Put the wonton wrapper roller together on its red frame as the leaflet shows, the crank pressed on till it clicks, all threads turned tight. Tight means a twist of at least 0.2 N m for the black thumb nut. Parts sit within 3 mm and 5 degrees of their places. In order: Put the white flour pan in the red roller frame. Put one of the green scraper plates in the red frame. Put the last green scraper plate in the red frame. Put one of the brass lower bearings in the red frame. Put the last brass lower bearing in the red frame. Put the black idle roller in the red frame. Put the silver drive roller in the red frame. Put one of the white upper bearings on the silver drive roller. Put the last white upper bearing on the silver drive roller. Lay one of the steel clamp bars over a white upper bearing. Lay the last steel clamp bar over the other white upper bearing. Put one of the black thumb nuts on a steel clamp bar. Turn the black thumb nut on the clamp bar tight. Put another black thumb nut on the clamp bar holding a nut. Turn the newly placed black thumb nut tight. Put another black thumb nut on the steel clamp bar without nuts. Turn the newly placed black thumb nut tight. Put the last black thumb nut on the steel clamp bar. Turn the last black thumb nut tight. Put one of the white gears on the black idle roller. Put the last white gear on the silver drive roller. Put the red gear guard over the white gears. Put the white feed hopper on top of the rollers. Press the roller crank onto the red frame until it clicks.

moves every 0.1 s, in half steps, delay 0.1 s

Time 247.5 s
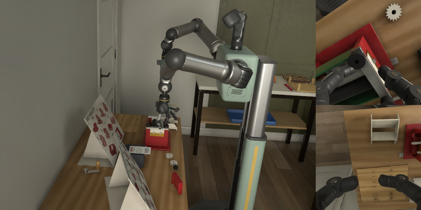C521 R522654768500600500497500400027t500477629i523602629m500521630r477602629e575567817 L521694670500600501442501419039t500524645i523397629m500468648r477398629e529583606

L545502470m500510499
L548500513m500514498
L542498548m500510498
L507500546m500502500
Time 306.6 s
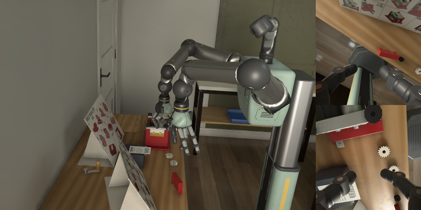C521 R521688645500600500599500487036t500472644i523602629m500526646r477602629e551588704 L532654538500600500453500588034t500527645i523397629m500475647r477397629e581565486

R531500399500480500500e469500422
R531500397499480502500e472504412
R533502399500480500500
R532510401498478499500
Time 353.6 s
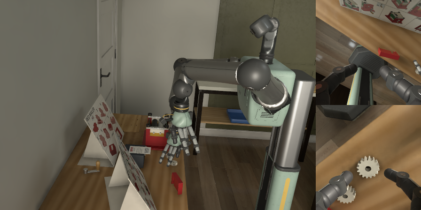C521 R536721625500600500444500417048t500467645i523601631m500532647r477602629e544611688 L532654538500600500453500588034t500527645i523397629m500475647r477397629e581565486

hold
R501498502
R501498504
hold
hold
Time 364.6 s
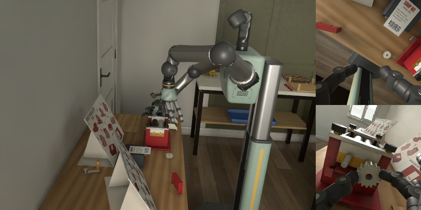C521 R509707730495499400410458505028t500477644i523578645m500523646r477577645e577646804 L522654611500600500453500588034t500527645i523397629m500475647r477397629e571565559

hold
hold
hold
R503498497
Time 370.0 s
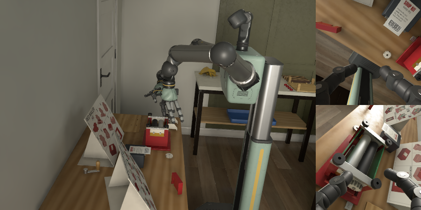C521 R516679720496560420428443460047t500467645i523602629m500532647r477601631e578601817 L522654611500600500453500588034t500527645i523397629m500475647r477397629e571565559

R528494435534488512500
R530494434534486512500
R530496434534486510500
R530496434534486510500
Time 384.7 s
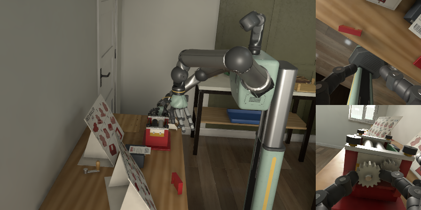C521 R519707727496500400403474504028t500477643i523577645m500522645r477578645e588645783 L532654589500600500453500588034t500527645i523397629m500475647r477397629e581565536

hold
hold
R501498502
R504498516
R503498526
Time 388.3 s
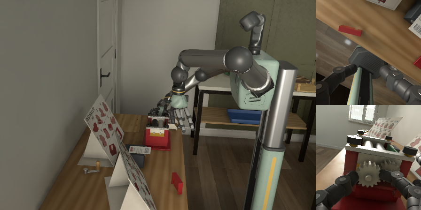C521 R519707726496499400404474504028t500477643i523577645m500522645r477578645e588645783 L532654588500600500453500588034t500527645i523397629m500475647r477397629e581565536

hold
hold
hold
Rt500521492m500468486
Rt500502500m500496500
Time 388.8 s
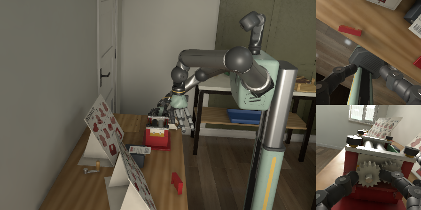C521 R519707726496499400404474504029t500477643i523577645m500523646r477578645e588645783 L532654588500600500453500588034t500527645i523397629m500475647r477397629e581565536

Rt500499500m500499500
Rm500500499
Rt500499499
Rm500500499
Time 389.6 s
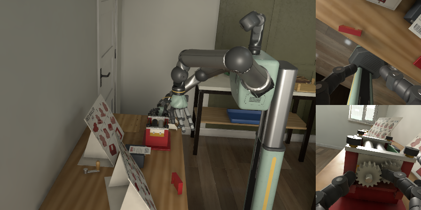C521 R519707726496499400404474504039t500471644i523579644m500528646r477580644e588645783 L532654588500600500453500588034t500527645i523397629m500475647r477397629e581565536

R503498505t500498501i500516491r500515491
R502498520t500498501m500502501r500515491
R503498526i500513491r500513491
Ri500510493r500509493
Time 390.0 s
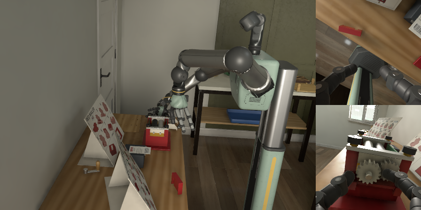C521 R519707730496499400404474504043t500469645i523598633m500530647r477598633e588645783 L532654588500600500453500588034t500527645i523397629m500475647r477397629e581565536

Ri500507494r500505495
Rt500499500r500503497
Ri500503497r500503497
Rt500503501i500503497m500496500
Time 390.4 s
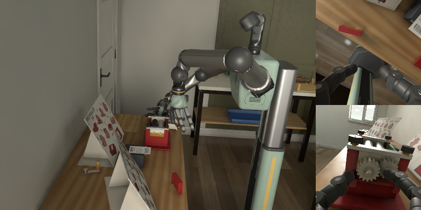C521 R519707729496499400404474504043t500469645i523599632m500529647r477599632e588645783 L532654588500600500453500588034t500527645i523397629m500475647r477397629e581565536

Rt500506501m500493500
Rt500510500m500490500
Rt500511500m500489500r500503497
Rt500505499m500493498
Rt500516494i500502498m500477490r500501499
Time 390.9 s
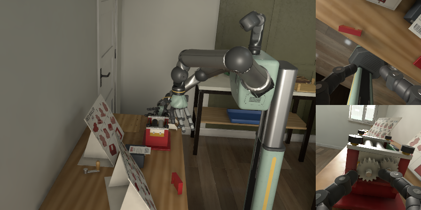C521 R519707729496499400404474504023t500478645i523598633m500519647r477599632e588645783 L532654588500600500453500588034t500527645i523397629m500475647r477397629e581565536

Rt500502500i500504496m500498500r500504497
Rt500504499i500504496m500497500
Ri500503497r500502498
Rt500503499i500502498m500496499r500499501
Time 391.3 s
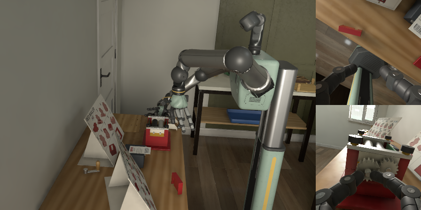C521 R519707729496499400404474504009t500484643i523598633m500511644r477601630e588645783 L532654588500600500453500588034t500527645i523397629m500475647r477397629e581565536

Rt500504499i500501499m500495498r500496503
R502498494t500497502i500506495m500504502r500502498
R502498488t500497502m500508503
R502498486i500507494m500509504
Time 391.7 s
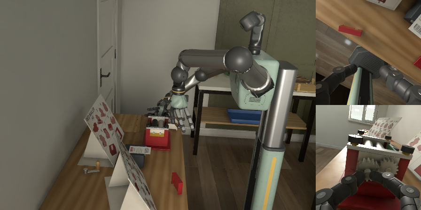C521 R519707729496499400404474504008t500485644i523598633m500511645r477600631e588645783 L532654588500600500453500588034t500527645i523397629m500475647r477397629e581565536

R502498486i500503497m500504502
R502498488m500501500
R502498488m500499499
R502498488
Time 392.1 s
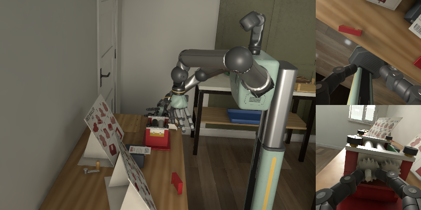C521 R519707726496499400404474504016t500483645i523602629m500517647r477603629e588645783 L532654588500600500453500588034t500527645i523397629m500475647r477397629e581565536

R502498488
R502498492
hold
hold
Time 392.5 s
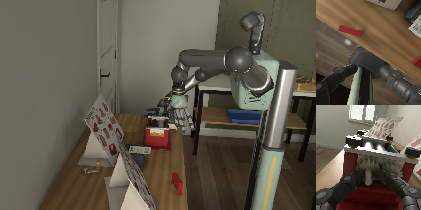C521 R519707724496499400404474504015t500483645i523603629m500516646r477603629e588645783 L532654588500600500453500588034t500527645i523397629m500475647r477397629e581565536

R502498520t500496500m500503500
R502498540t500493500m500506500
R503498547t500493500m500507500
R505498539
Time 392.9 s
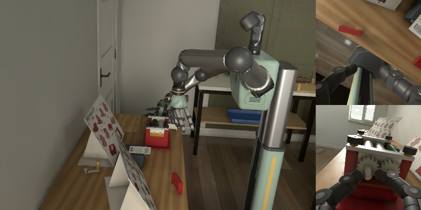C521 R519707730496499400404474504022t500479645i523603629m500519646r477603629e588645783 L532654588500600500453500588034t500527645i523397629m500475647r477397629e581565536

R504498522
Rm500501500
R502498499
hold
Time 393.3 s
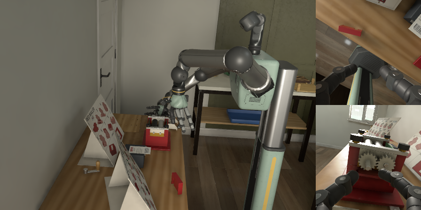C521 R520707734496499400404474504029t500476645i523603629m500523646r477603629e587645783 L532654588500600500453500588034t500527645i523397629m500475647r477397629e581565536

L502500499500496500500t500502500m500498500
L504510495500480500500t500505500m500495500
L505522489501462498500t500508500m500491500
L505532485501446498500t500511500m500489500
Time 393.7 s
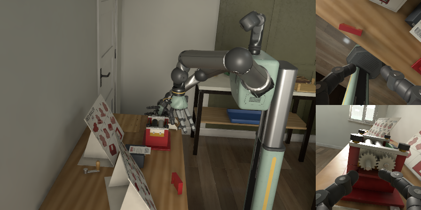C521 R520707734496499400404474504029t500476645i523603629m500523646r477603629e587645783 L532656587501600500441500580042t500530645i523397629m500471647r477397629e581567535

L505538483499436498500t500512500m500488500
L506538481499432496500t500513500m500488500e493520494
L506538481499430496500t500513500m500488500e495520494
L507540483497428497500t500513500m500488499e494524492
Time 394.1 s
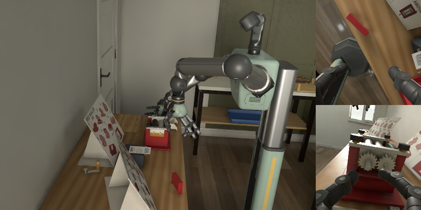C521 R520707734496499400404474504029t500476645i523603629m500523646r477603629e587645783 L533665584504600501409503540069t500544645i523397629m500457647r477397629e581572533

L507540483497430497500t500513500m500488499e494526492
L508540481497430497500t500512500m500488500e496524493
L506540481497430497500t500511500m500490500e495524494
L505540483497430497500e495524494
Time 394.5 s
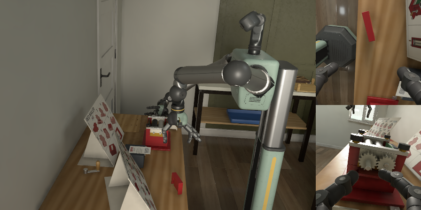C521 R520707734496499400404474504029t500476645i523603629m500523646r477603629e587645783 L534674580505600501401506488097t500557645i523397629m500443647r477397629e580578531

L507540483497428495500e495524494
L505540483495430494500e493524496
L506540481495432496500e495522496
L506540481495430496500
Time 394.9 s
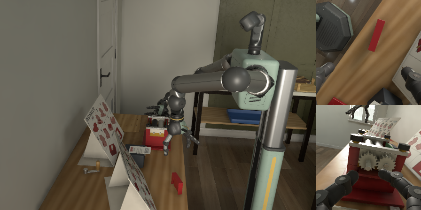C521 R520707734496499400404474504029t500476645i523603629m500523646r477603629e587645783 L535684576508600502422508438103t500561645i523397629m500440647r477397629e580583530

L507538483495430496500
L507540483495430494500
L505540483493430494500e495536494
L505540483493430496500
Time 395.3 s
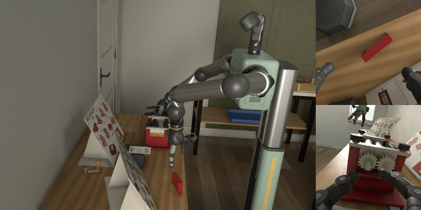C521 R520707734496499400404474504029t500476645i523603629m500523646r477603629e587645783 L536693572511599503465507407104t500562645i523397629m500440647r477397629e580590528

L507542485493430496500
L503540489493432496500
L504542493493434496500
L503540497495450496500
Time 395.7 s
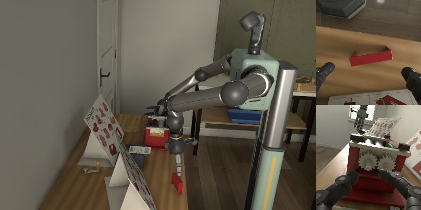C521 R520707734496499400404474504029t500476645i523603629m500523646r477603629e587645783 L536702570512599504517502401104t500562645i523397629m500440647r477397629e579596528

L503538497497468497500e488526507
L501522498498486499500e493522504
L502506499e498508501
hold
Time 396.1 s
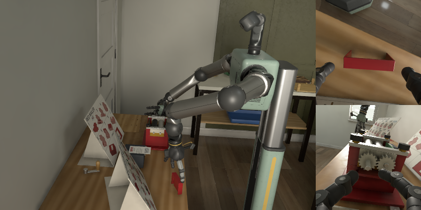C521 R520707734496499400404474504029t500476645i523603629m500523646r477603629e588645783 L536708569513599504531500405104t500562645i523397629m500440647r477397629e578600528

L502498501500500500500
hold
hold
L502504499
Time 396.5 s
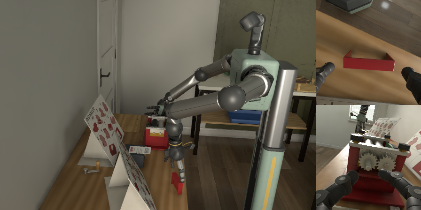C521 R520707734496499400404474504029t500476645i523603629m500523646r477603629e588645783 L536708569513599504531500405104t500562645i523397629m500440647r477397629e578600528

L502508499
L501510498
L501510498
L501510498
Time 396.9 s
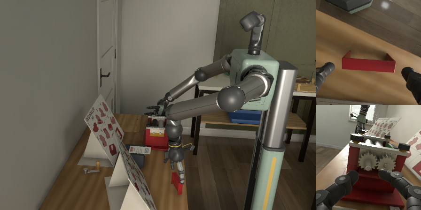C521 R520707734496499400404474504029t500476645i523603629m500523646r477603629e588645783 L536710569514599504531500405104t500562645i523397629m500440647r477397629e577601528

L502508501
L502510501
L502510499
L502510499
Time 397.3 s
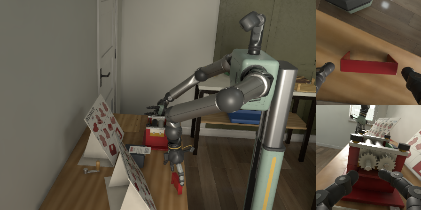C521 R520707734496499400404474504029t500476645i523603629m500523646r477603629e588645783 L536713569513599504531500405104t500562645i523397629m500440647r477397629e576602529

L502510499
Re497502495 L502510501e498514501
L502510501e498516501
L502510499e497512503
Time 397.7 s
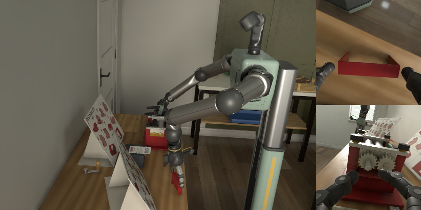C521 R520707734496499400404474504029t500476645i523603629m500523646r477603629e588645783 L536715569514599504531500405104t500562645i523397629m500440647r477397629e576604529

L500508500
hold
hold
hold
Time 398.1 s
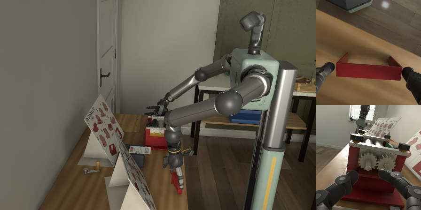C521 R520707734496499400404474504029t500476645i523603629m500523646r477603629e588645783 L536716569513599504531500405104t500562645i523397629m500440647r477397629e576605529

Lt500491500i500499499m500513500r500499499
Lm500519501
Lm500519501
Lt500495500m500519499
Lt500492499m500523498
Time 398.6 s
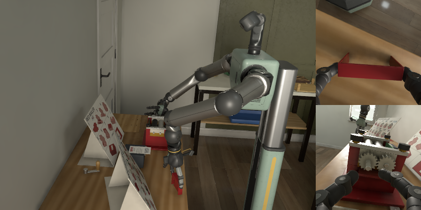C521 R520707734496499400404474504029t500476645i523603629m500523646r477603629e588645783 L536716569513599504531500405088t500558645i523397629m500452647r477396628e576605529

Lm500522498
Lt500490500m500522498
Lm500522498
hold
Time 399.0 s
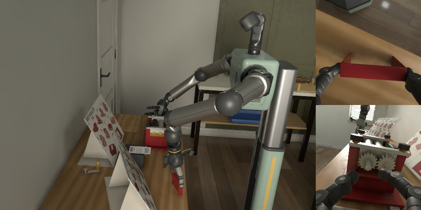C521 R520707734496499400404474504029t500476645i523603629m500523646r477603629e588645783 L536716569513599504531500405087t500560643i523397629m500456647r477396628e576605529

hold
R506484502511500499500 L503468505500504500500
R510470501521500498500 L500438515501512502500
R516460503529500500500 L496426541501528504500
R518454503535500500500 L494432567501544504500
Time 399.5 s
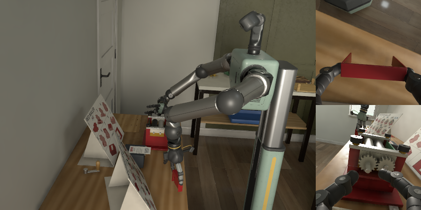C521 R521703734496510401403475502029t500476645i523603629m500523646r477603629e591633791 L536708571512599504524501403087t500560643i523397629m500456647r477396628e577601529

R515452505538500499500 L490446587501550504500
R515454505536500498500 L488460597501552504500e435470558
R516454503537500496500 L489464599501552502500
R518452501539500497500 L489464599501552502500
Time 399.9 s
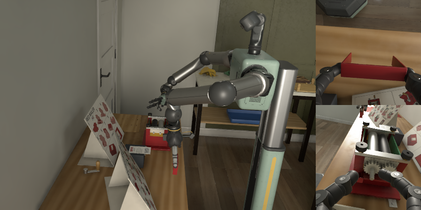C521 R524694735495537407403476495029t500476645i523603629m500523646r477603629e597614799 L533697591510600500486501401087t500560643i523397629m500456647r477396628e564595539

R519448499538498499500 L489464599501552502500e435466583
R519450499538498499500 L489464597499550502500e441448591
R516450501538498499500e513460506 L489464597499550502500e449456593
R517452499538498499500e508462502 L489464599499552502500e455468593
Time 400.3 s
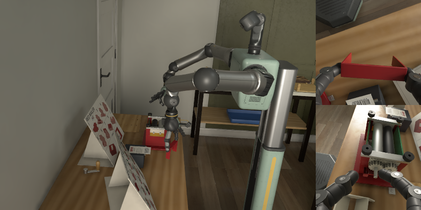C521 R528683736496564424403480488029t500476645i523603629m500523646r477603629e603603802 L530688615507600495445500417087t500560643i523397629m500456647r477396628e552586558

R515450498538498499500 L487464598499552502500e460472597
R515452498539500497500 L488466597499552502500e467470601
R516450496539500497500 L488464597500552500500e479452611
R518454497539498497500 L488466595498550499500e488452615
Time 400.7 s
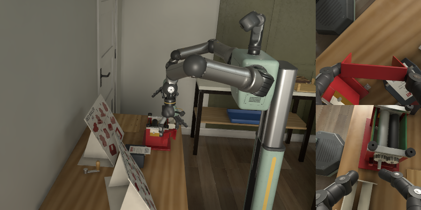C521 R531674737497582442403485484029t500476645i523603629m500523646r477603629e604596801 L527682635504600492419499441087t500560643i523397629m500456647r477396628e545577581

R517452499538498499500 L488464595498550501500
R516450496538500499500 L488464597498552499500
R518454497538500499500 L487466592496550499500
R516454494539498497500e457440470 L487468590496548499500
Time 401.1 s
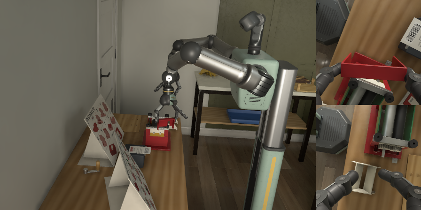C521 R534665738498595468402491480029t500476645i523603629m500523646r477603629e598588798 L524674656502599488403499476087t500560643i523397629m500456647r477396628e545571604

R516456494537500496500e455430461 L492472575498538499500
R516458496534500498500e462430459 L495478553498528499500
R514468496527500500500e471442464 L499488525500516500500
R509478497519500499500e481458473
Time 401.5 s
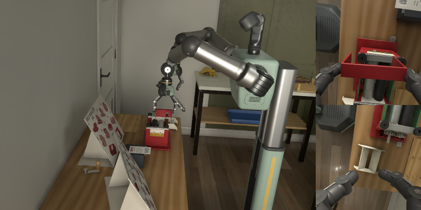C521 R537656738499600494402498478029t500476645i523603629m500523646r477603629e591574791 L522669671499599486400500502087t500560643i523397629m500456647r477396628e548568618

R505486497
hold
hold
hold
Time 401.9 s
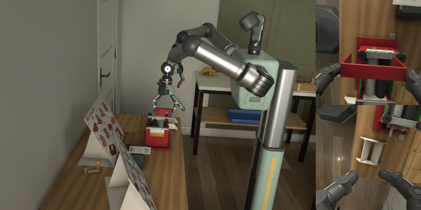C521 R538654738500600499402499479029t500476645i523603629m500523646r477603629e590571789 L522669671499599486400500503087t500560643i523397629m500456647r477396628e548568617

hold
hold
R504498493 L502498494
R504500493 L502498494
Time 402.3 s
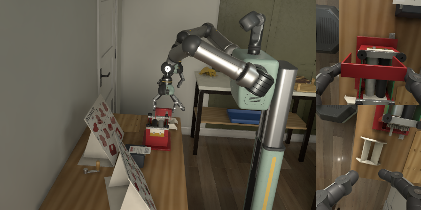C521 R538654738500600499402499479029t500476645i523603629m500523646r477603629e590571789 L522669671499599486400500503087t500560643i523397629m500456647r477396628e548568617

L502498494
hold
hold
hold
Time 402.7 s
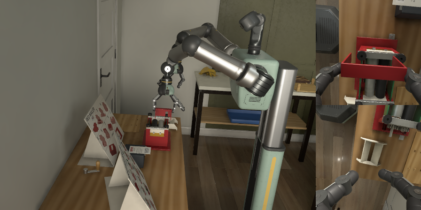C521 R538654738500600499402500478029t500476645i523603629m500523646r477603629e590571789 L522669671499599486400500503087t500560643i523397629m500456647r477396628e547568617

B501497500
B503487500
L502498501 B505474500
R500500506500500500500 L500498508498500499500 B507462500
B509454500
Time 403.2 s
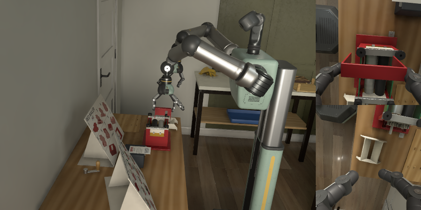C521 R536654746500600500402500478029t500476645i523603629m500523646r477603629e588571799 L520669679499599487400500503087t500560643i523397629m500456647r477396628e546568627

L503500509 B510450500
B510449500
B510453500
L503496490 B508462500
